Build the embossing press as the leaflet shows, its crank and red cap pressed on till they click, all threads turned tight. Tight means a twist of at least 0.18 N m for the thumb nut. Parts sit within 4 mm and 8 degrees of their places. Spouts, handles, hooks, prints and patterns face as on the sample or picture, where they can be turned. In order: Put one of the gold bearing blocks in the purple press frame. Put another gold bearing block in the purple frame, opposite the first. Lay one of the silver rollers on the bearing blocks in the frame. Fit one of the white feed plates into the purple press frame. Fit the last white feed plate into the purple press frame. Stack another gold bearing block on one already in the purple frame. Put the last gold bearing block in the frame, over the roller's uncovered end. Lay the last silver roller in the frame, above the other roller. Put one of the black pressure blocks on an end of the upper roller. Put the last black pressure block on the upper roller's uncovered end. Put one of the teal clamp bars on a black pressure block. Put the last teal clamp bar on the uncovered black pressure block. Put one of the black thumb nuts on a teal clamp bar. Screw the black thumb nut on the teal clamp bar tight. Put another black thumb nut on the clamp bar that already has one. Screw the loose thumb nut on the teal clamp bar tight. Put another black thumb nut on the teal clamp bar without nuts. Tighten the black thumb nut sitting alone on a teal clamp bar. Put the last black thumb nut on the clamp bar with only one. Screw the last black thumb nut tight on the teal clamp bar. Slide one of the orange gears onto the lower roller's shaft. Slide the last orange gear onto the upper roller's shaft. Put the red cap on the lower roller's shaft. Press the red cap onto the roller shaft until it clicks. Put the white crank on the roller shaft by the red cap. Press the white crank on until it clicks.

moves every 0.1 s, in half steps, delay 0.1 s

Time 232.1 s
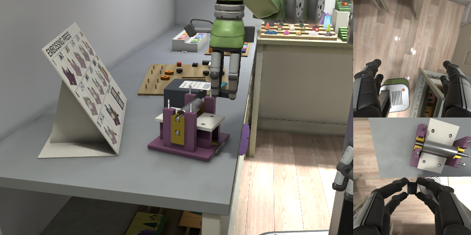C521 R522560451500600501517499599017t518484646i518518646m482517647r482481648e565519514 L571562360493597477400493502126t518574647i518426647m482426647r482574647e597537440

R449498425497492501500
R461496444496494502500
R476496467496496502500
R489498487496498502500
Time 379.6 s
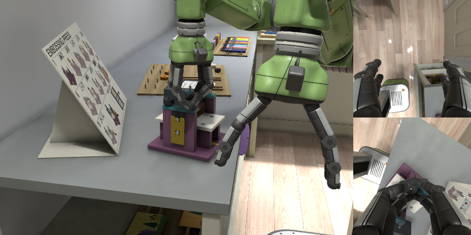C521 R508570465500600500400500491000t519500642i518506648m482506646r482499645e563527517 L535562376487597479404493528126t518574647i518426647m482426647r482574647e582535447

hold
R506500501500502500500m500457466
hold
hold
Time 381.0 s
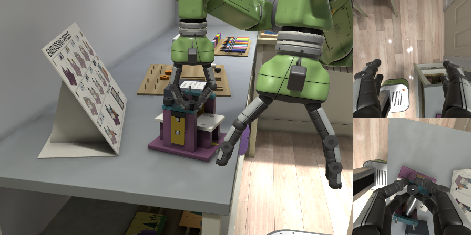C521 R509570465500600500400500494009t519487647i518512647m482512647r482485647e563527517 L535562376487597479404493528126t518574647i518426647m482426647r482574647e582535447

R501498503500406500500
R502498504500396500500
R505498503500394500500
R505498503500396500500r500501500
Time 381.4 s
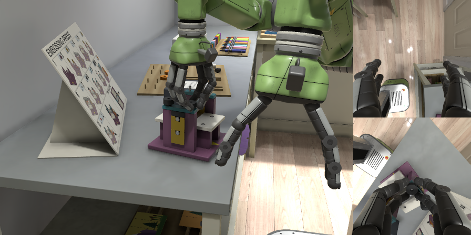C521 R508570465500600500424500435009t519487647i518512647m482512647r482487647e563527517 L535562376487597479404493528126t518574647i518426647m482426647r482574647e582535447

R503498502500396500500
R503498502500396500500
R503498502500394500500
R503498502500394500500
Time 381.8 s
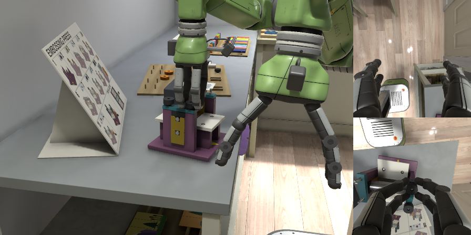C521 R509570465500600500493500400009t519487647i518512647m482512647r482487647e563526517 L535562376487597479404493528126t518574647i518426647m482426647r482574647e582535447

R502498504500394500500
R503498502500396500500
R503498502500396500500
R503498502500394500500
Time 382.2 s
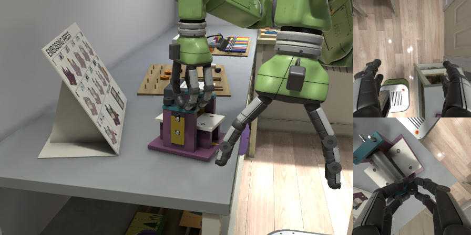C521 R509570465500600500574500432009t519487647i518512647m482512647r482487647e563524517 L535562376487597479404493528126t518574647i518426647m482426647r482574647e582535447

R503498502500396500500
R503498502500396500500
R503498502500394500500
R503498502498394499500
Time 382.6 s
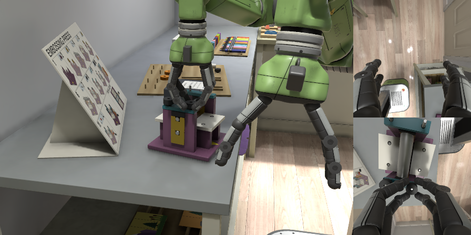C521 R509570465500600501600500495009t519487647i518512647m482512647r482487647e564522517 L535562376487597479404493528126t518574647i518426647m482426647r482574647e582535447

R502498504500396500500
R502498504499396502500e500494500
R503498502499394502500
R503498502500396500500
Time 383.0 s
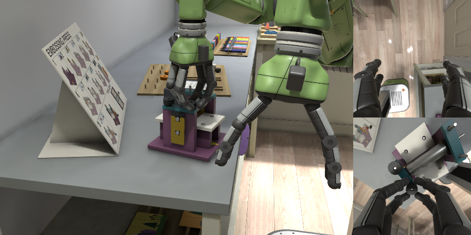C521 R508570465500600500574500568009t519487647i518512647m482512647r482487647e564521518 L535562376487597479404493528126t518574647i518426647m482426647r482574647e582535447

R503498502500396500500
R502498501500396500500
R503498502500418500500
R503496502500460500500
